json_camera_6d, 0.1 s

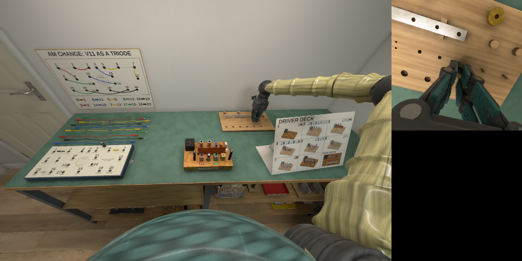R 419 -88 968, 0 71 70, 100 -2 1, 9. Base. Camera 680, 0 -71 -71
{"arm": {"position": [0.419, -0.088, 0.968], "rotation": [-0.021, -0.703, 0.711, 1.000, -0.017, 0.012], "gripper": 0.009}, "base": [0.000, 0.000, 0.000]}

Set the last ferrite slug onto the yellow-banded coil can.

{"arm": {"position": [0.418, -0.095, 0.962], "rotation": [-0.020, -0.704, 0.710, 1.000, -0.017, 0.012], "gripper": 0.000}, "base": [0.000, 0.000, 0.000]}
